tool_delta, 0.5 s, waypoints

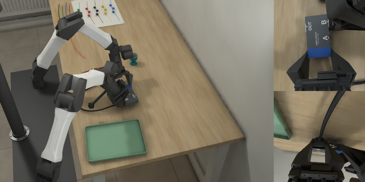R -88 1235 1154, 53 82 21, -40 2 92, 38. L -63 1234 1253, 21 87 -45, -92 2 -39, 65. Camera 2068, 0 70 71, 100 0 0

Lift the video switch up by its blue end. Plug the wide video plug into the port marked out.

R455529473505481493490 L497480440518508507490
